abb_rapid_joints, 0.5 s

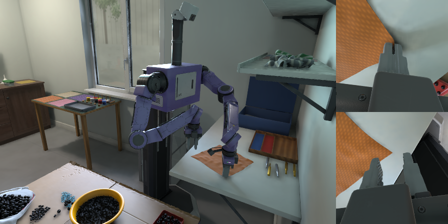R joints 6 30 127 136 -92 -151 172, 255 -87 74, -1 0 -100, -69 -72 1, 33. L joints 77 -19 63 42 -57 -84 117, 488 -115 21, -5 7 -100, 52 -85 -8, 2. Torso joints 820. Base. Camera 842 -967 651, -62 71 -33, 75 67 2
T_ROB_R: MoveAbsJ [6.0,29.8,127.2,136.2,-92.3,-150.7,172.3], vmax, fine, tool0;
T_ROB_R: g_MoveTo 33.4;
T_ROB_L: MoveAbsJ [76.9,-19.0,62.9,41.6,-56.7,-83.5,116.9], vmax, fine, tool0;
T_ROB_L: g_MoveTo 1.8;
Set_torso [820.0];
Set_base [0.0,0.0,0.0];

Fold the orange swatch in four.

T_ROB_R: MoveAbsJ [3.9,31.2,124.0,133.7,-109.6,-134.6,163.3], vmax, fine, tool0;
T_ROB_L: MoveAbsJ [77.0,-18.9,63.0,41.8,-56.6,-83.5,117.1], vmax, fine, tool0;
T_ROB_L: g_MoveTo 0.0;
Set_base [-0.2,0.0,0.0];
